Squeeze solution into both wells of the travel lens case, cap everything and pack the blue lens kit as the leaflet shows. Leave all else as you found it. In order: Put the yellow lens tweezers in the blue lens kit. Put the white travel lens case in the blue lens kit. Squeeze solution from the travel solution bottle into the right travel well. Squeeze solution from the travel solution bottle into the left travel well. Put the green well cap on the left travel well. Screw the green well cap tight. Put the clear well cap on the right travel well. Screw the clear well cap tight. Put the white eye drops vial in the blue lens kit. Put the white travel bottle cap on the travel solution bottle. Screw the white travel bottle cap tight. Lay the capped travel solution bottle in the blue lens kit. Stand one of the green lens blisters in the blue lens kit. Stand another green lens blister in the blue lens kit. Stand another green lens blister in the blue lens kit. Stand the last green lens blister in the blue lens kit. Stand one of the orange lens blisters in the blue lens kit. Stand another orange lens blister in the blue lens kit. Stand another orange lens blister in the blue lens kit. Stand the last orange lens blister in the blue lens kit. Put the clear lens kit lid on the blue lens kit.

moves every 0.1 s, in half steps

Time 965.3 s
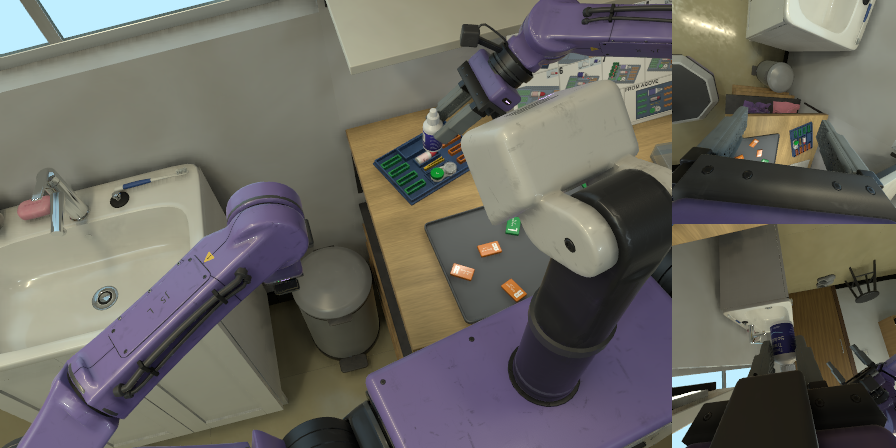C555 R517664405425565485521501402030e626613367 L454660350485591538474459587090e408631269

L375490415459422460503e483570455
L381490422458426467500
L394490431461434474500
L420492448468450484500
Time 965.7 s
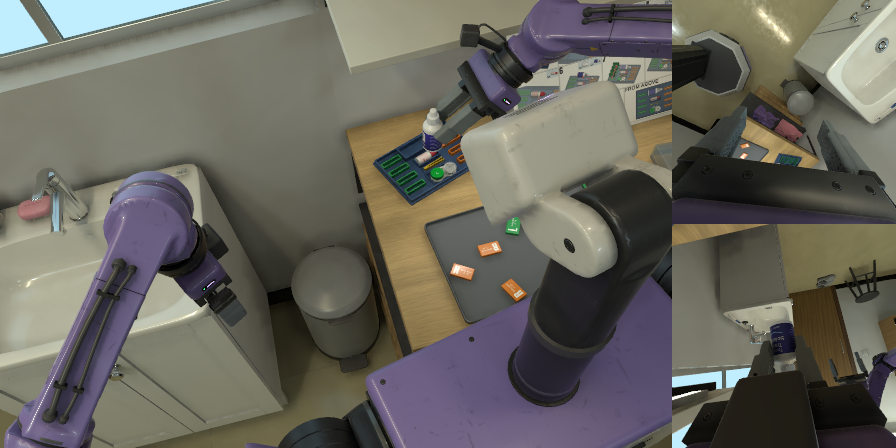C555 R517664406426565485521501402030e626614366 L433658336497599510431490572093e405642261

L448494465479466492500
L473498482488482497500
hold
L496500497
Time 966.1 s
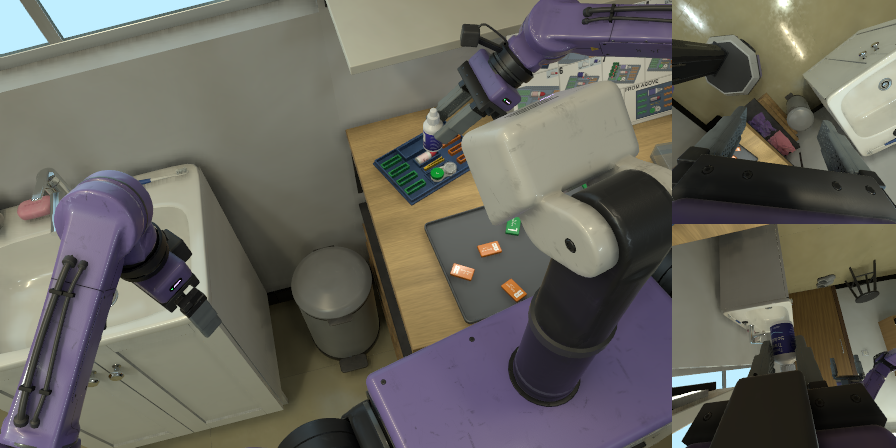C555 R517664406426565485521501402030e626614366 L426658331500600501421500561093e406642260

hold
hold
R501500484
R502500463e521506488
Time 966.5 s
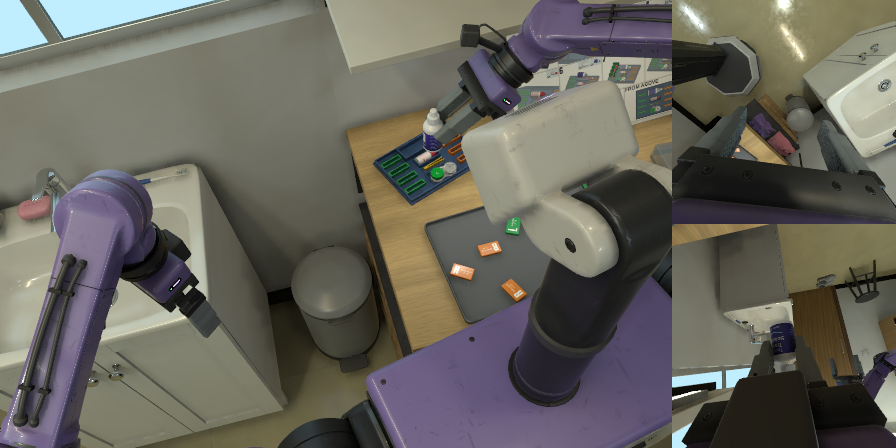C555 R517664405426565485521501402030e626613366 L426658331500600500420500561093e406642260

R507506430e542522482 L500500500
R508512405e556538482
R509522398e555546485
R508526410e543540488
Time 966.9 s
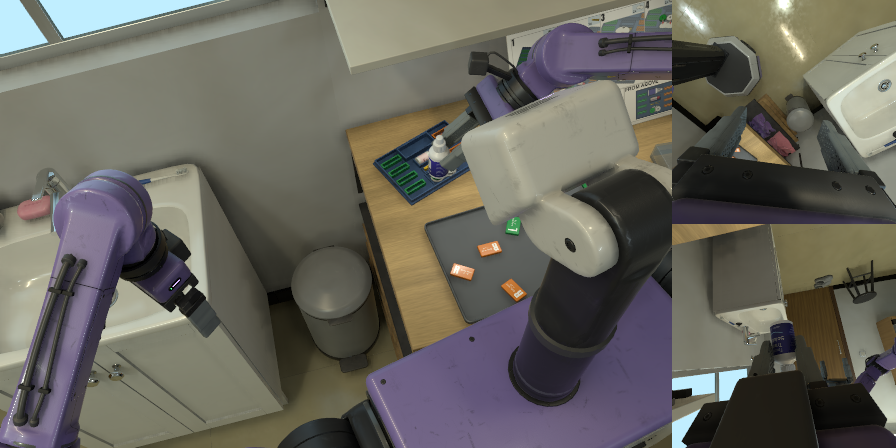C555 R518666390425565486520501402030e635619363 L426658331500600500421500561093e406642260

R505524436e528530493
R503518459e517520499
R499510480e510512502
R500504491
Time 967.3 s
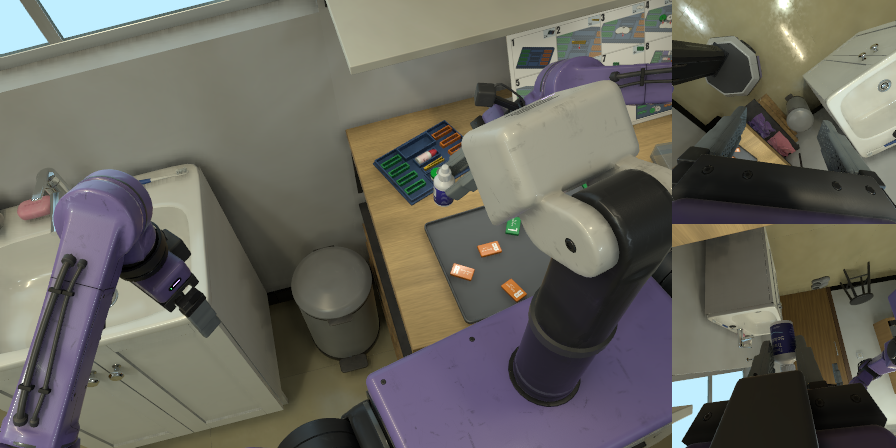C555 R519669381425565485521501402030e639623362 L426658331500600500420500561093e406642260

hold
hold
hold
hold
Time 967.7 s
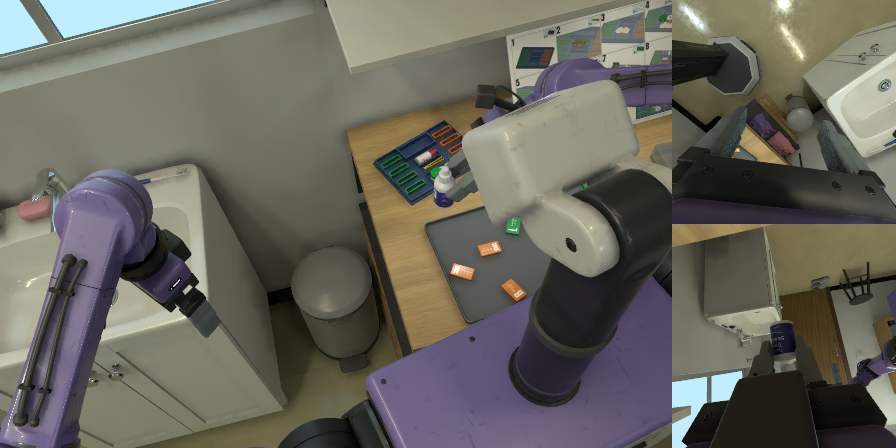C555 R519670381426565485521501402030e639623362 L426658331500600500421500561093e406642260

R500508500e500506500 L500508500e497512504
R500520500e500520500 L500520500e497526504
R500538500e500536500 L500538500e499540503
R500552500e500548500 L500552500e500550500
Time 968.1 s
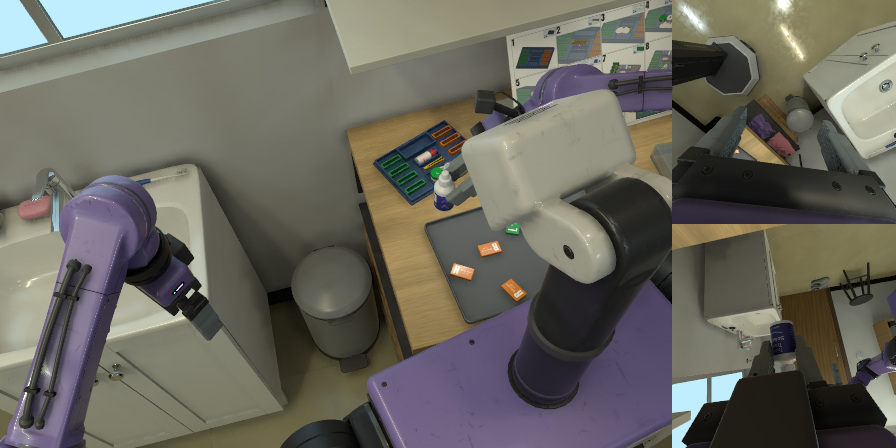C555 R519672381426565485521501402030e639626362 L426660331500600500420500561093e405646260

R500560500e500552500 L500560500e499556498
R500558500e501552502 L500560500e499556498
R500552500e500550500 L500554500e500552500
R500552500e500550500 L500552500e500552500
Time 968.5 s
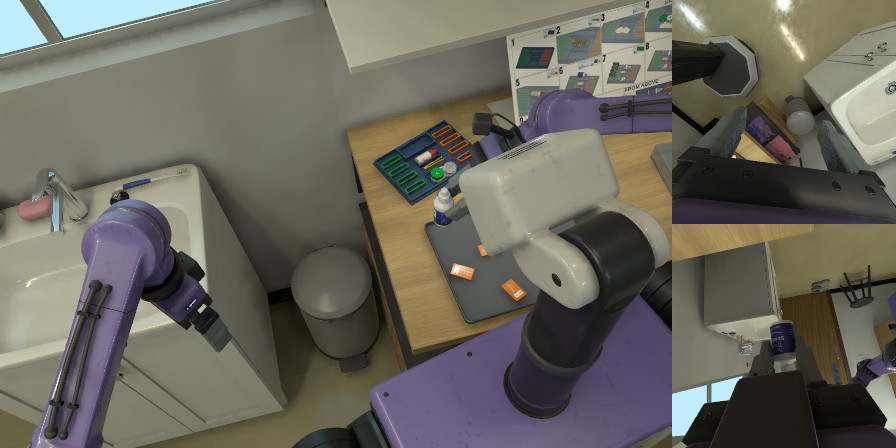C555 R519684381426565485521501402030e639636363 L426672331500600500421500561093e405656260

R500550500e500550500 L500550500e500550500
R500546500e500550500 L500546500e500548500
R500546500e500550500 L500548500e500548500
R500548500e500550500 L502548499e500550500
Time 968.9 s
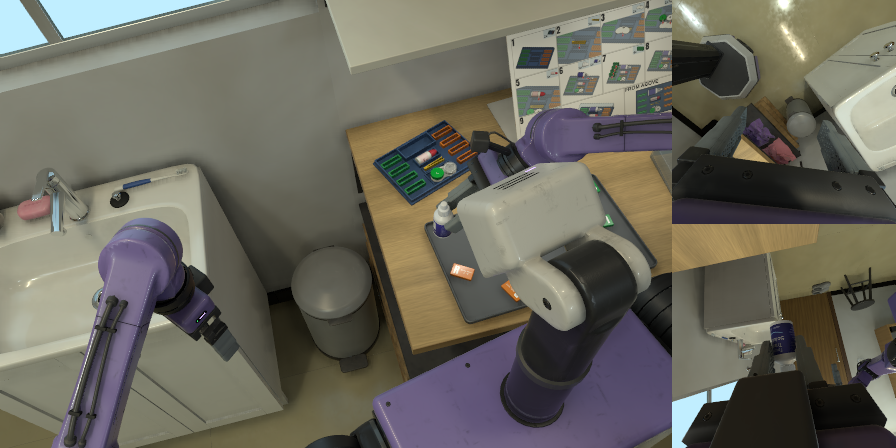C555 R519692381426565485521501402030e639645363 L426681331500600500420500561093e405665260

R500548500e500550500 L502548499e500550500
R500540500e501548497 L500540500e501544502
R500526500e501538497 L500526500e501530502
hold
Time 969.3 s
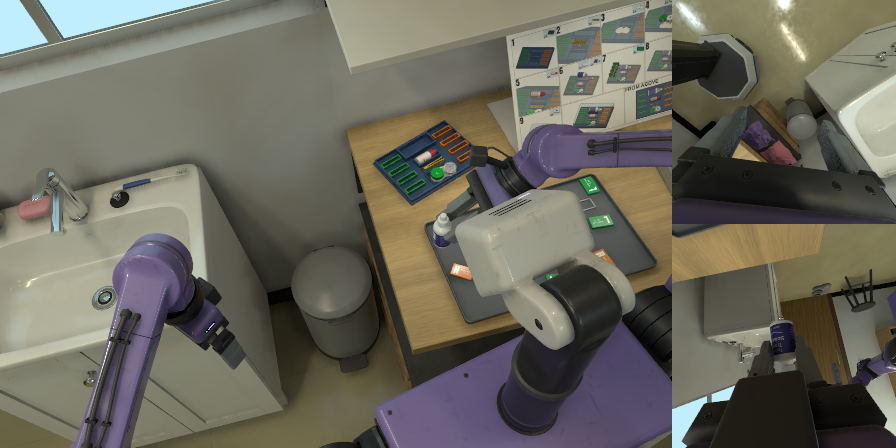C555 R519700381425565485521501402030e639653362 L426688331500600500420500561093e405673260

hold
hold
hold
hold
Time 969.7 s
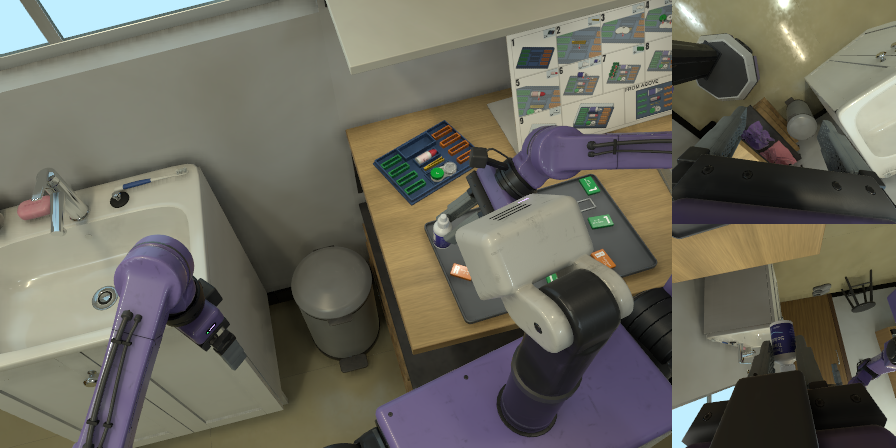C555 R519700381425565485521501402030e639654362 L426688331500600500421500561093e405673260

hold
B504500509
B512500526
L496502502500498500500 B519501544
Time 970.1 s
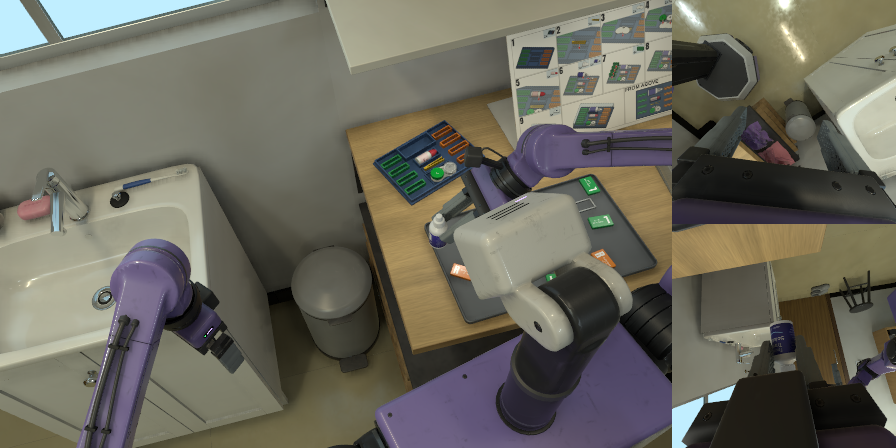C555 R515700382426565483524501403030e635654368 L424688329499600501418499558093e405673258

L493504503 B523501554
R495502503 B524501554
B521501546
B514500532
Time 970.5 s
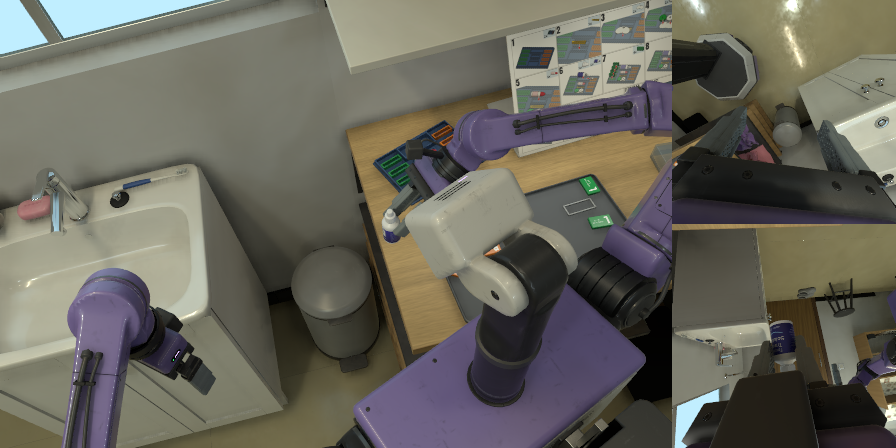C555 R495701386430565471539501408030e616654391 L413689320500600500410500544093e407674246

hold
L504498500
hold
hold
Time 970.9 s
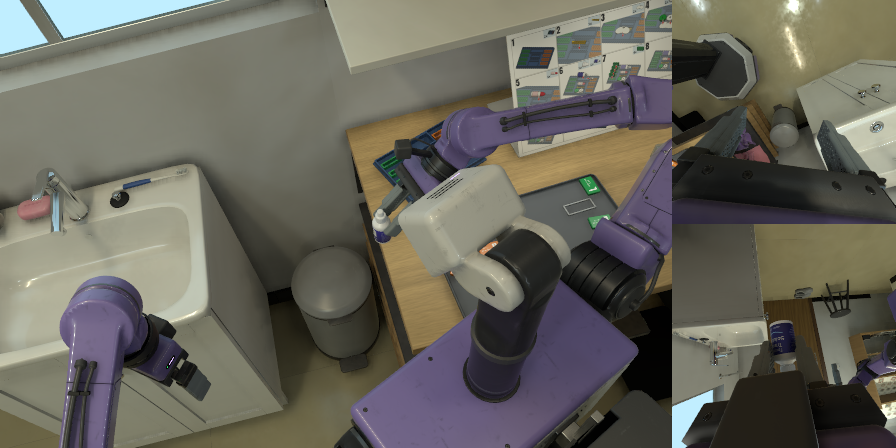C555 R493700386430565470541501409030e614654394 L413688318500600500409499542093e407673245

hold
hold
hold
hold
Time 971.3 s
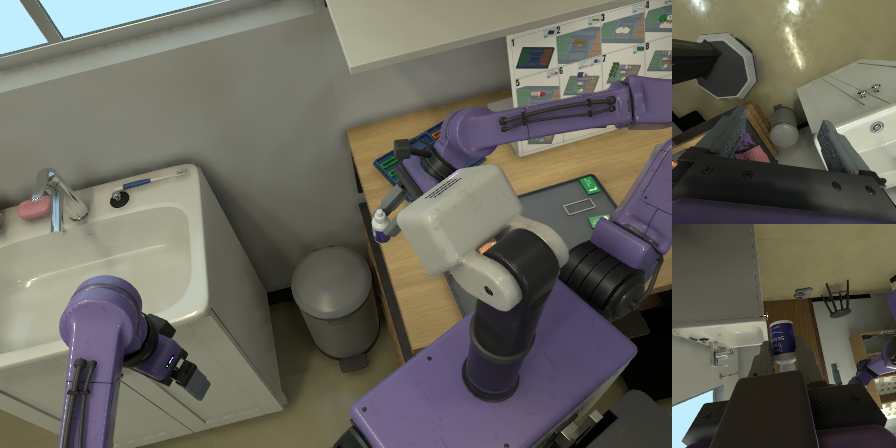C555 R492700386430565470541501409030e614654394 L412688318500600500409500542093e407673244

hold
hold
R496512515511488504500e498522519
R496528533525476510500e495546536
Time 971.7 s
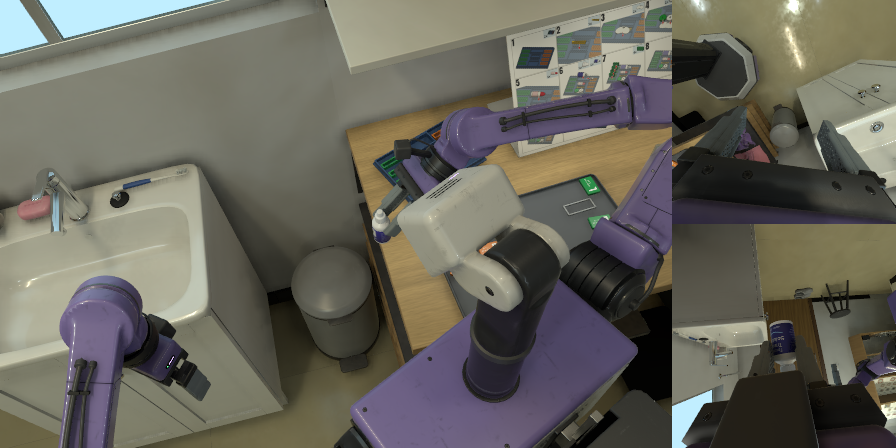C555 R493700386430565470541501409030e613655394 L412688318500600500409500542093e407673244

R497552563546454518500e493570550
R502572588565438524500
R518584602576424528500
R535582605581418530500
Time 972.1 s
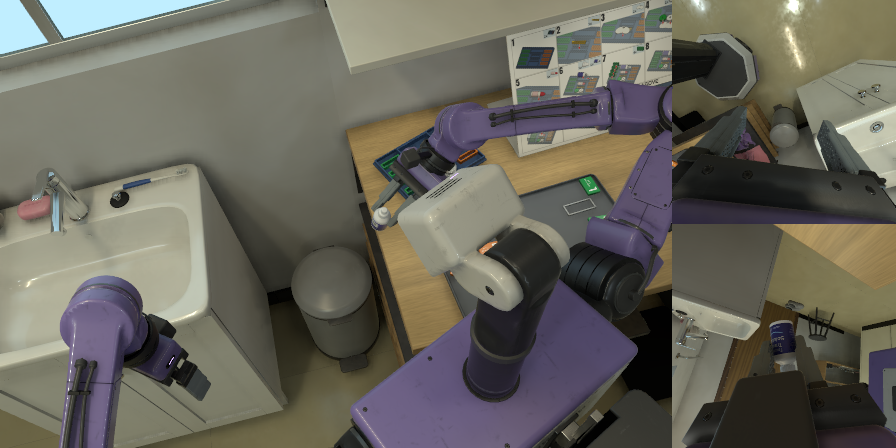C555 R493712401433567468568538437030e612667403 L412688318500600500409499542093e407673244

R549572603582416532500
R555560602582414532500
R551554602580412533500
R541550605580412533500
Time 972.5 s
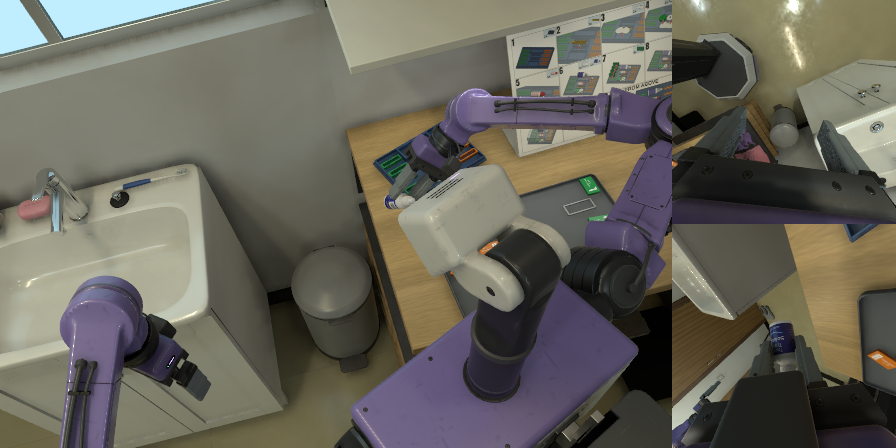C555 R502724419436570468572569505030e614677404 L413688318500600500409499542093e407673244

R530548605577410532500
R522542607577410532500
R515532610578408534500
R509522611576408534500
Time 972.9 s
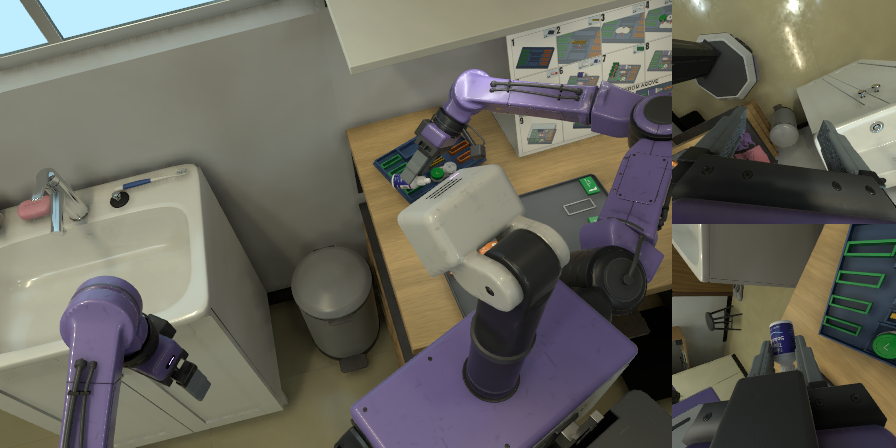C555 R507732439440573467536562570030e608678409 L413688318500600500409499542093e407673244

R504516611575406535500
R502514612572406534500
R507516612570406535500
R513518611567412532500
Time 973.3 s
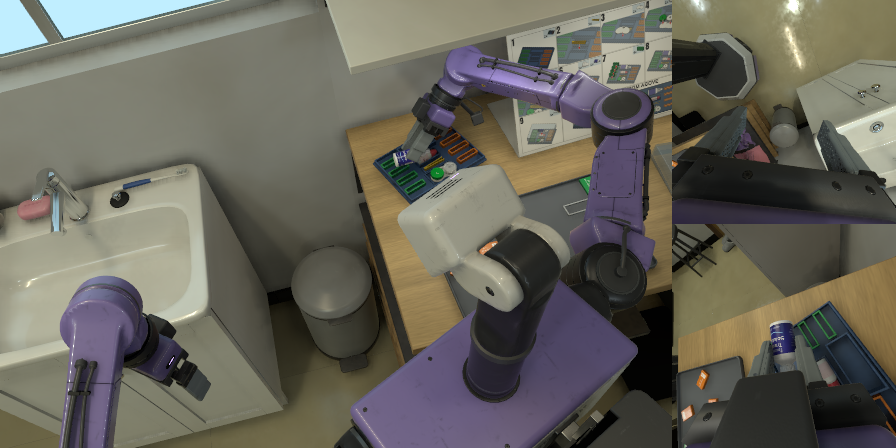C555 R509735459444575465475525594030e594681416 L412688318500600500409499542093e407673244

R519520604547438524500
R520522592527466514500
R512528563512488506500
R504528531
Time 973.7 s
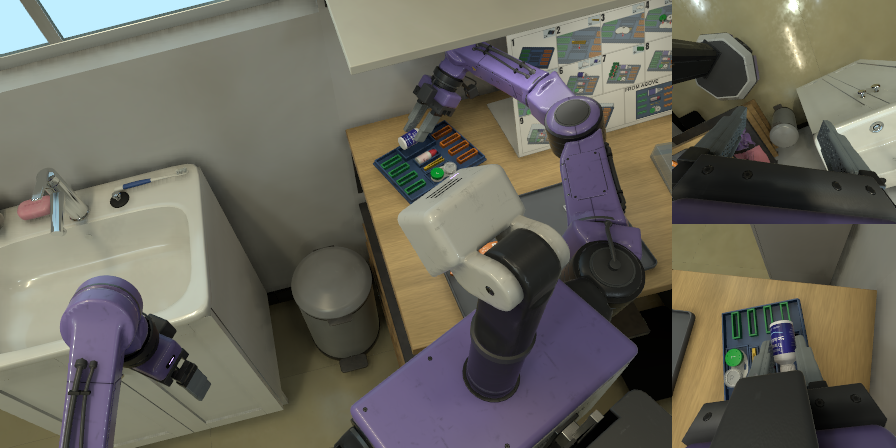C555 R512740476446576465447501585030e578687419 L413688318500600500409499542093e407673244

R500520509
hold
hold
hold
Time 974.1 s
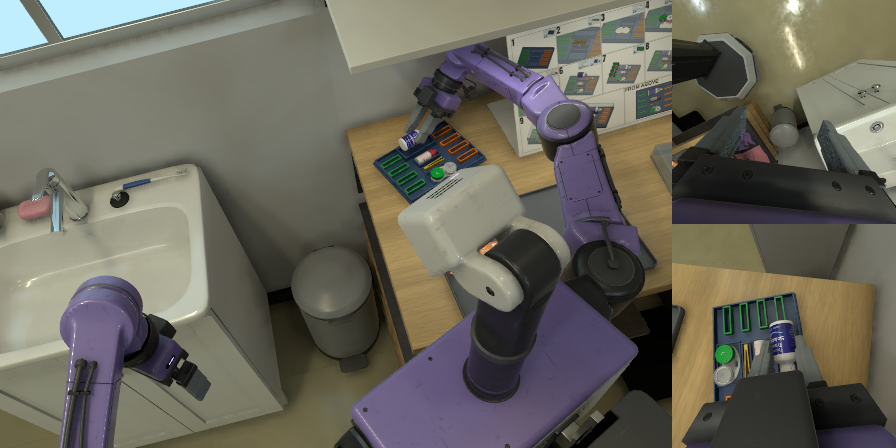C555 R513743477446577466447500585030e577688420 L413688318500600500409499542093e407673244

hold
hold
R500504500501498502500
R500508500499498503500
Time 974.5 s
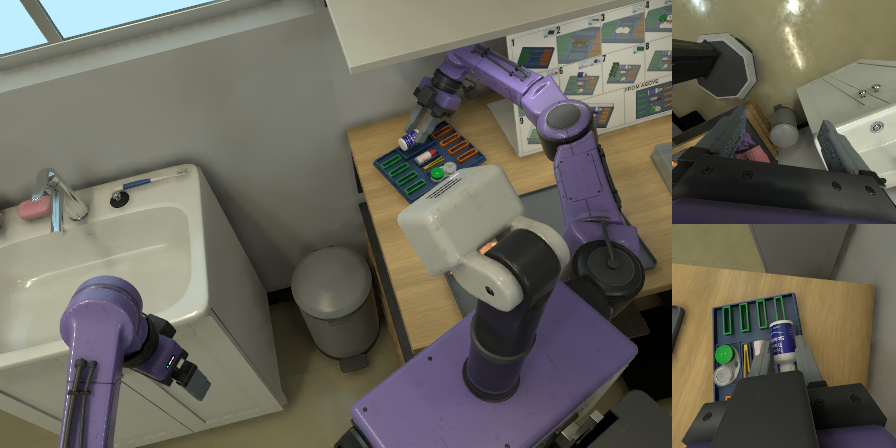C555 R512743477446577466447500585030e576688420 L413688318500600500409500542093e407673244

R500514500
R500518500
R500520500
R500520500
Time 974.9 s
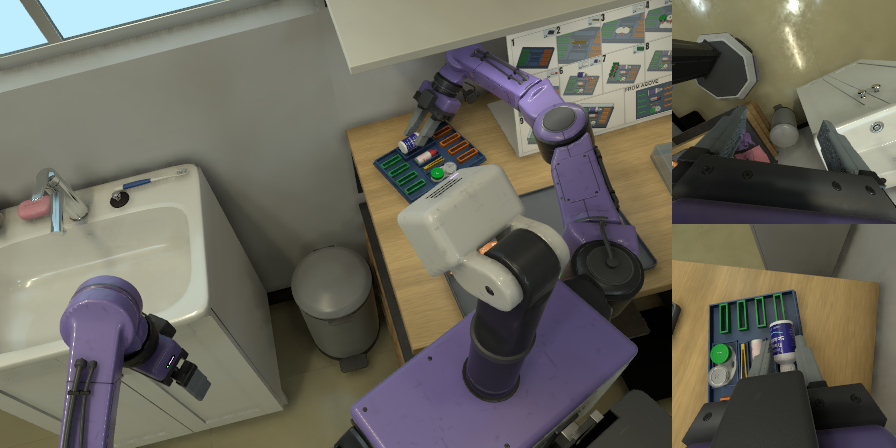C555 R512746477445576465447500584030e575690420 L412688318500600500409500542093e407673244

R500516500
R500510500
hold
hold
